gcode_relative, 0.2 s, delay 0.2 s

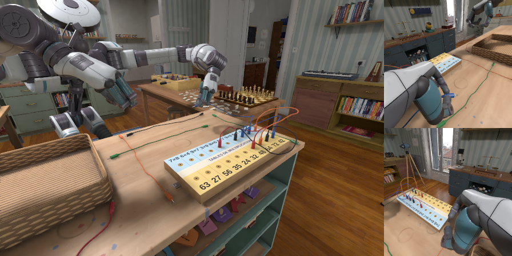R 765 -191 230, 0 48 -88, 100 0 0, 11, tips 24 36 133, 26 81 135, 9 54 93. L 758 199 124, -31 -29 -91, -70 72 1, 0, tips 24 -43 133, 27 -68 136, 9 -56 78. Camera 1193 -467 372, -53 74 -41, 82 58 -2

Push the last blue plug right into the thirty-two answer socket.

T1 G91 G1 X0.0 Y0.0 Z0.0 A0.0 B0.0 C0.0 S11.6
T2 G91 G1 X34.3 Y-12.5 Z41.5 A6.0 B-5.7 C4.0 S0.0
T2 M100 (thumb) 0.1 -2.0 -1.0
T2 M100 (index) 0.0 2.0 -1.0
